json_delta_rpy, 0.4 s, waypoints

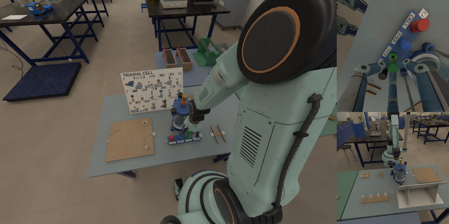R 307 23 81, -1 1 -100, 100 9 -1, 19, tips 0 -17 146, 15 9 146, -15 9 146. Base. Camera 41 198 718, 56 -9 -82, -16 -99 0

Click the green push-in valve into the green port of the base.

{"arm": {"position": {"x": 0.5, "y": 0.7, "z": -7.5}, "grip": 0.03, "thumb": {"thumb_x": 0.0, "thumb_y": 8.7, "thumb_z": -4.0}, "index": {"index_x": -12.6, "index_y": -6.1, "index_z": -6.7}, "middle": {"middle_x": 13.0, "middle_y": -6.9, "middle_z": -6.9}}}
